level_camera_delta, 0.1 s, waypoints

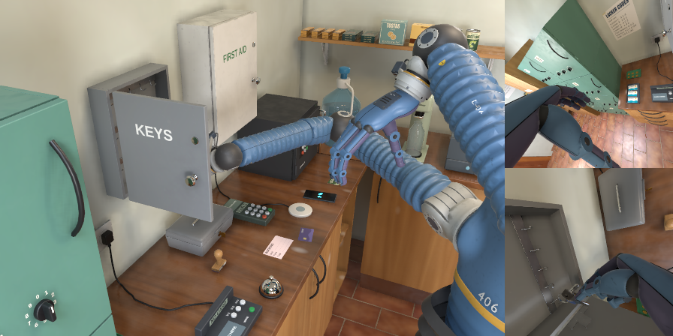R -299 690 1280, -99 -10 -4, -11 95 31, 0, tips 16 33 144, 15 45 142, 6 36 72, -9 36 57. L 215 397 742, 0 100 0, 94 0 33, 116, tips 15 27 139, 23 -111 142, 6 -111 142, -11 -112 137. Camera 1092, 0 47 88, 100 1 0

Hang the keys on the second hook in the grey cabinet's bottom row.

R489500505500500499501t498508499i501491495m501500498r500500500 L500500501500500500500
